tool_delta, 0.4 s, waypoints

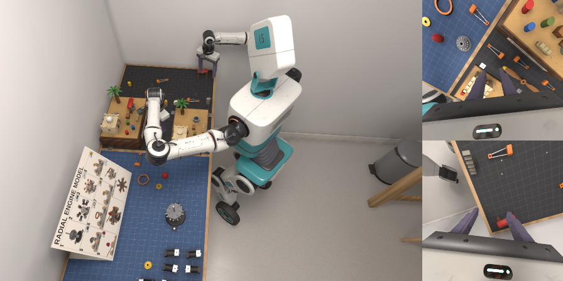R 28 1224 1249, 0 100 0, -87 0 49, 82. L -212 1195 813, 0 100 0, -68 -1 74, 37. Base. Camera 1314, 4 85 53, 100 -4 0

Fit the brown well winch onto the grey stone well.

R472542503499500445500 L500500500
